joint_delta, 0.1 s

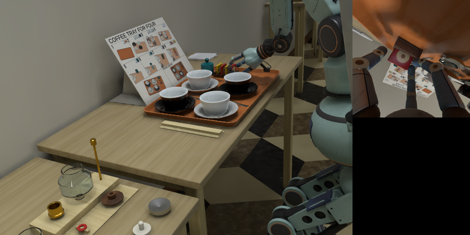R joints 46 38 127 131 59 103, 432 -286 805, 85 -3 -52, 4 100 0, 42, tips 0 -64 147, 8 7 146, -10 6 147. Torso joints 190. Base. Camera -157 1152 1305, 49 -77 -41, -87 -49 -11

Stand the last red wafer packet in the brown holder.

R499498502501499500503t500500500i504501502m500500500 B500500500
